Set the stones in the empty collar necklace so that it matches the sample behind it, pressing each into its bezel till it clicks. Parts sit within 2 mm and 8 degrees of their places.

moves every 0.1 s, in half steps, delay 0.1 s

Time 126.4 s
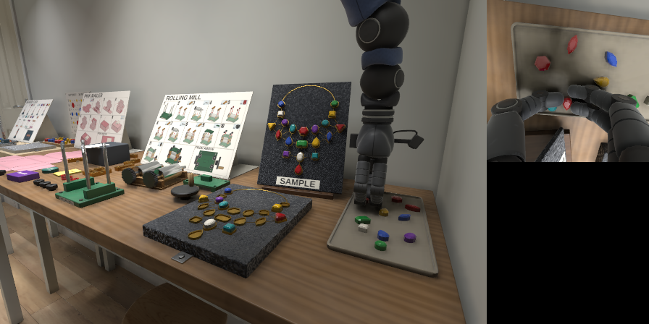C513 R567556385500600500451500413008t500482659i515509660m485516660e519369393

Rt500507497i500497498m500494497
Ri500496498m500493497
Rt500507496
Rm500492496
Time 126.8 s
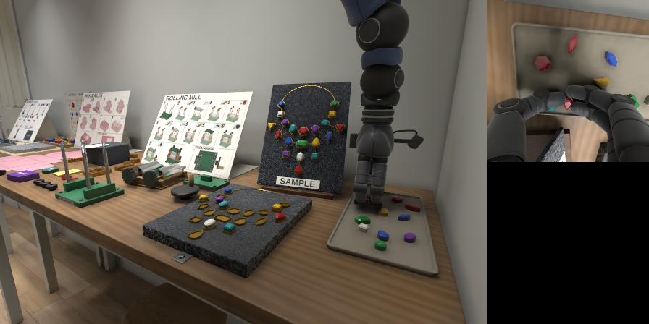C513 R567556385500600500451500413004t500484659i515506658m485516661e519369393

Rm500491496
R498496500
R498486500
R496476496500502500500
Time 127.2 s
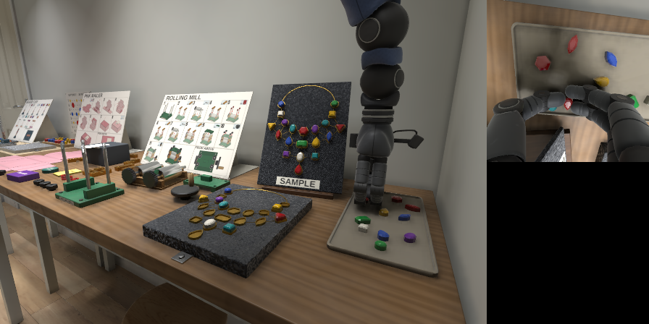C513 R567556386500600500451500413004t500484659i515505657m485516661e519369393

R482468482500510500500
R461466465500522500500
R433464451500536500500
R411466443500546500500
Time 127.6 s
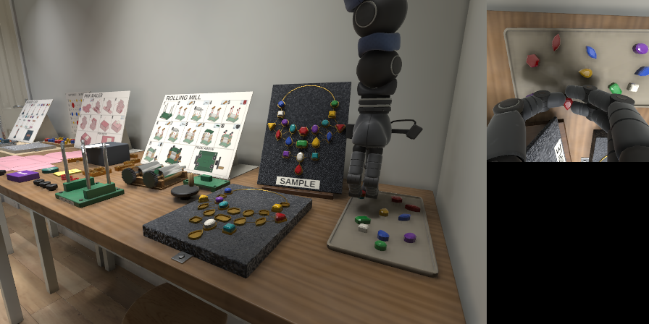C513 R562550381501600500441501419004t500485659i515505657m485516661e519363394

R395480438500552502500e502476492
R387492440500556502500
R381500442500558502500
R383500442500558500500
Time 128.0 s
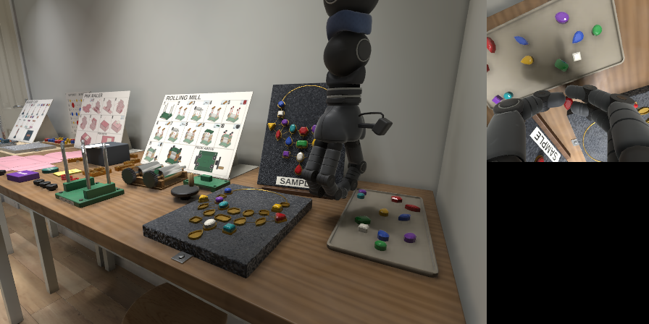C513 R539546368500600501414501448004t500485659i515505657m485516661e519355393

R383498444500556500500
R379498446500556502500
R379498446500556502500
R379498446500556502500
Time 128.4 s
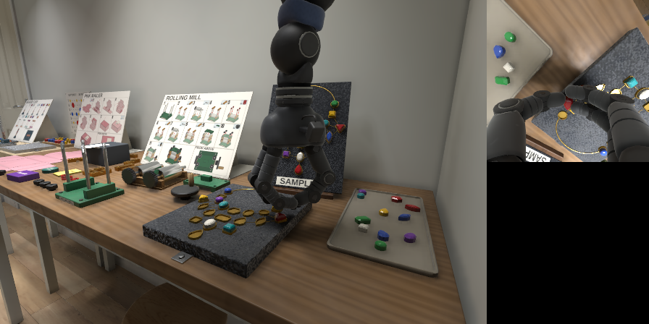C513 R514547356500600501401501488004t500485659i515505657m485516661e519356392

R381498448500556502500
R381500450500556502500
R395500456500550500500
R411500463500542500500
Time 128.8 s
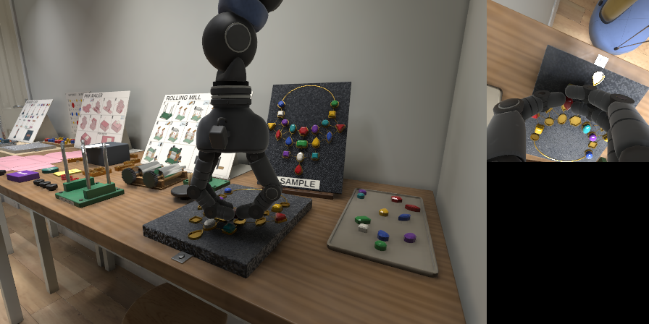C513 R492546347500600501403500525004t500485659i515505657m485516661e519364393

R430500471500532502500
R452502479500520502500
R472502488500512500500
R484500492500506500500
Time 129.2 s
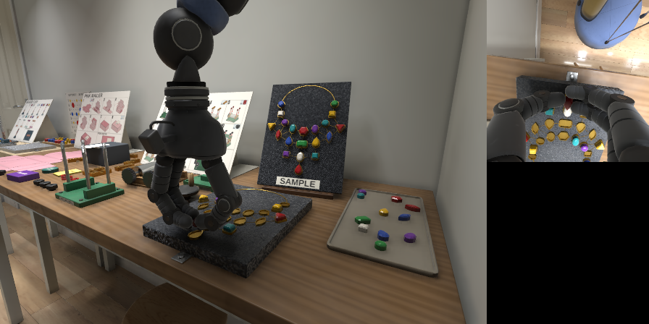C513 R478547340500600500412500548004t500485659i515505657m485516661e519372393

hold
hold
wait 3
R498504500
R498510500
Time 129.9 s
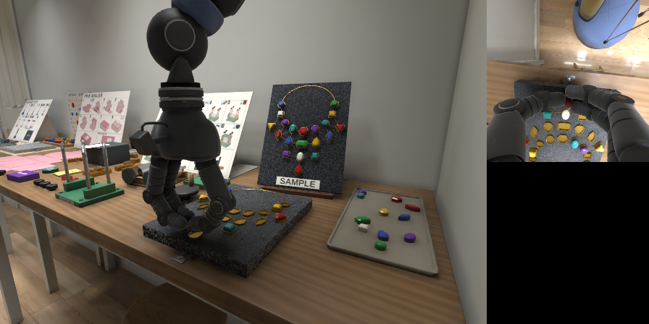C513 R476547339500600500413500550004t500485659i515505657m485516661e519374393

R500510498
R500508498
R498508498
R498508500t500505498m500493496
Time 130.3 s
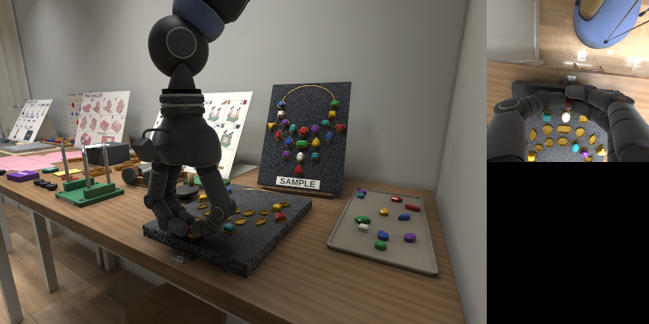C513 R476549340500600500413500550004t500485659i515505657m485516661e519376393

Rt500502499m500497499
R498500498t500499500i500501500m500501500
Rt500498500i500502500m500502500
Rt500496500i500504500m500504500
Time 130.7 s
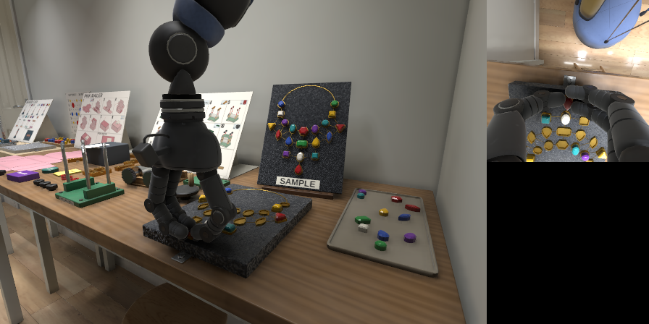C513 R476551340500600500413500550004t500484659i515505657m485516661e519377393

Rt500495500i500505500m500505500
Ri500511502
Ri500510502m500501499
Ri500508502
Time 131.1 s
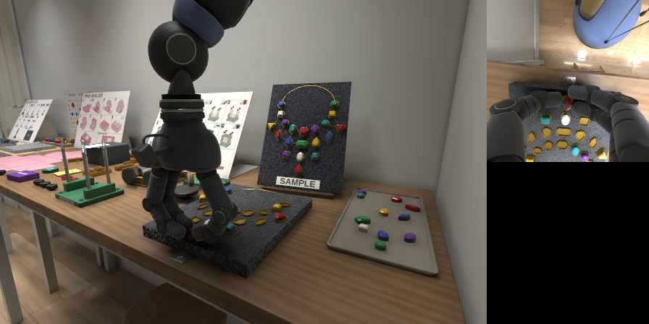C513 R476551340500600500413500550014t500479659i515511658m485520661e519377393

Ri500504501
Ri500502501m500499500
hold
hold
R498484500502498504500
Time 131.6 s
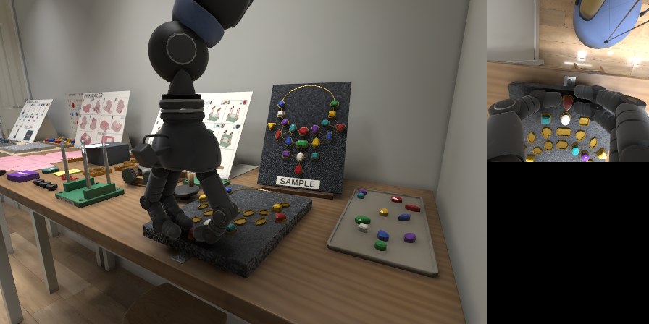C513 R476551340500600500413500550018t500479659i515519660m485520660e519377393

R496472506506498510500
R488476520508500512500
R480492532508502512500
R484502526
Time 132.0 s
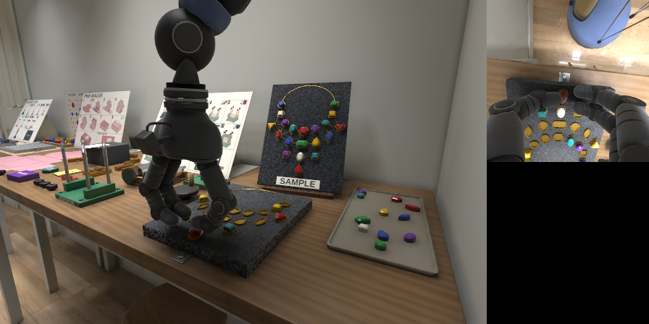C513 R474547343493600504413492549018t500479659i515519660m485520660e519373393

R494508510
R498514500
R498516498
R496516500
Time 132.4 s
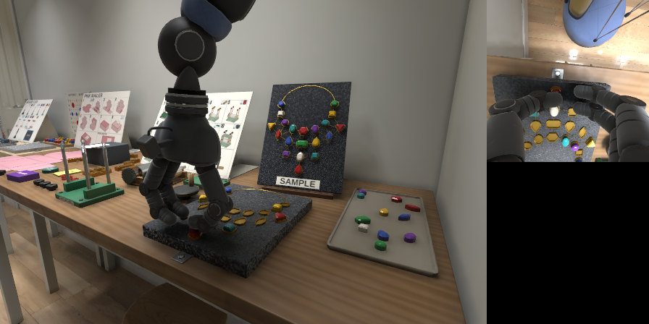C513 R473549345492600505414490549017t500480657i515519660m485520660e519374393

R496514500
Rt500498504
Rt500497505
Rt500496506
Rt500495507
R492508502
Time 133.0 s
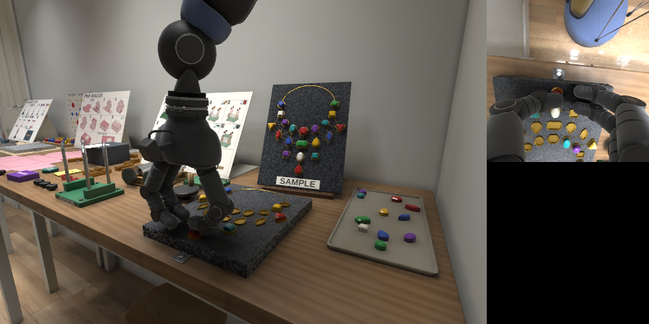C513 R473550345492600505414491549015t500482655i515519660m485520660e519375393

R492498502498500496500t500494508
R496486504494498490500t500494508
R516484508494492488500
R542486513498486490500
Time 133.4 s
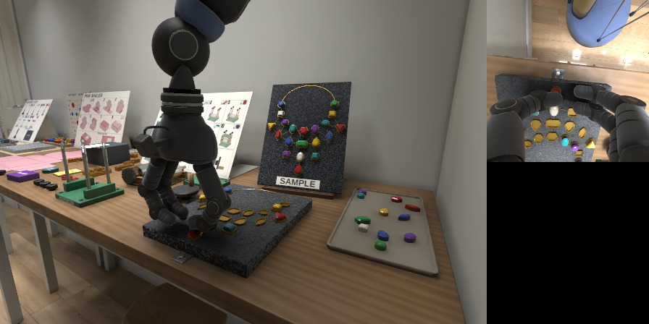C513 R473548345496600502413495549019t500478661i515519660m485520660e519373393

R568490521500476494500t500502497
R590494527504468498500t500503495e502458494
R604496534504464498500e502460492
R609498536506462498500e502468492
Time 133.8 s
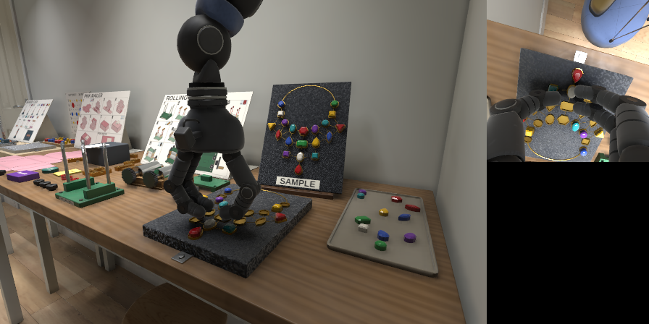C513 R486547350501600502406500534019t500478661i515519660m485520660e519365393

R611498536506462498500t500501499
R611496538506460500500
R609494540506460500500
R607498542506462500500
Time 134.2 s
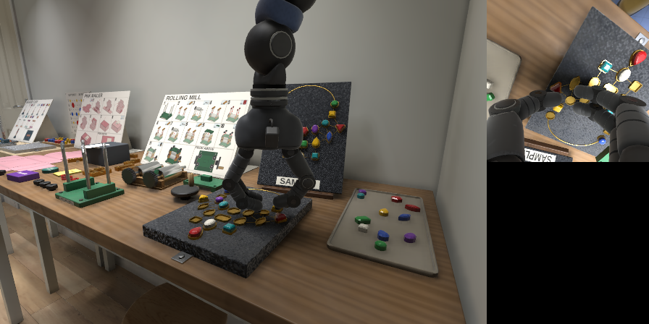C513 R510547358500600506400500506018t500479658i515519660m485520660e519358392

R609498544506462498500
R609498546508462500500
R607496548508462500500
R603498550506462500500
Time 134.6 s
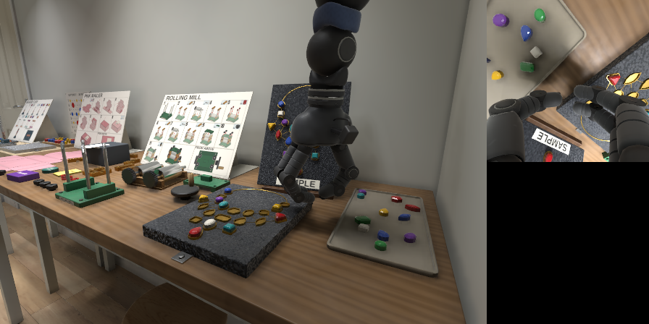C513 R534547368497599510403499477018t500479658i515519660m485520660e519357392

R603498556504460500500
R597498557502462500500
R587498557502466498500
R569502555502470498500
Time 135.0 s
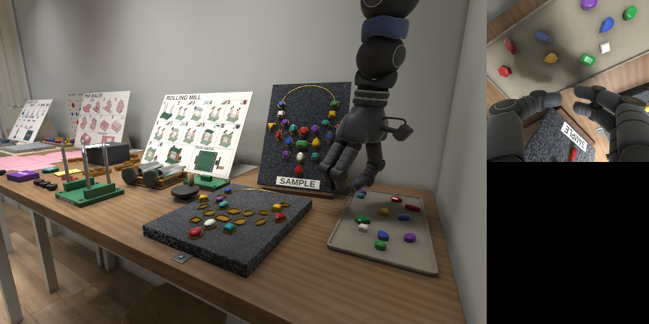C513 R556547380492599511413499450018t500479658i515519660m485519660e519361393

R545506543502478498500
R530510532500486498500
R514508518500492498500
R506504510
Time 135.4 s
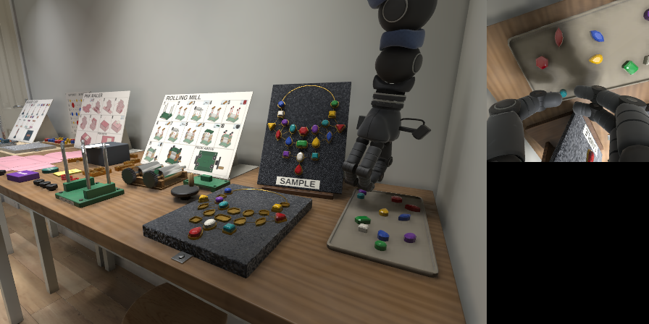C513 R567548390491599510423499436018t500479658i515519660m485520660e519366393

hold
hold
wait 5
R498496500
hold
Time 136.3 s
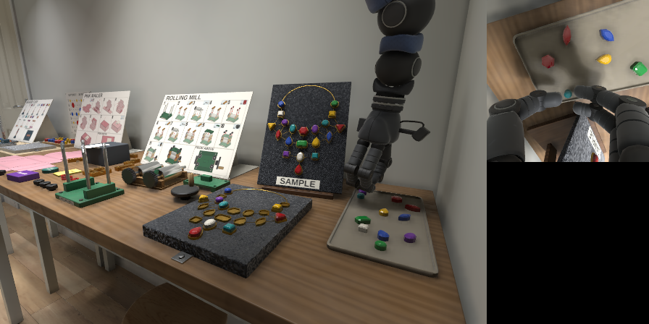C513 R568549392491599510424500435018t500479658i515519660m485520660e520367393

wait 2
R496496500496494496500
R496494502492488494500
R496494504490486492500
R494498502490488492500
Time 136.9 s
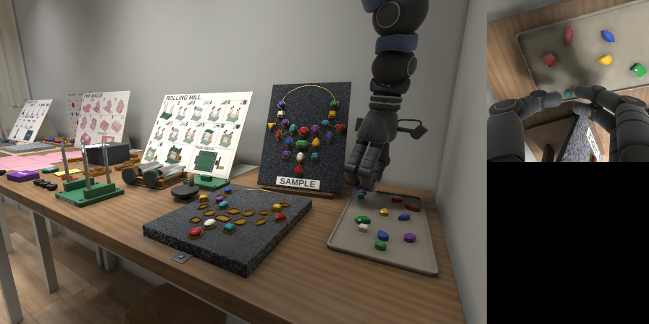C513 R568549392493599508427500432018t500479658i515519660m485519660e519365393

R496498502494492494500
R498498500496496496500
hold
R498498498
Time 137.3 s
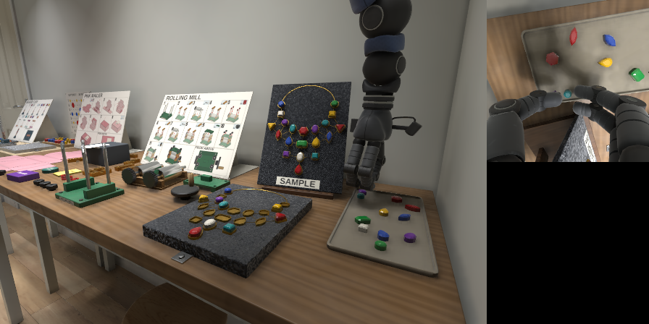C513 R568549392497600503432500427018t500479658i515519660m485520660e519363393

hold
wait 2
R498504498
R500512496
R500518496
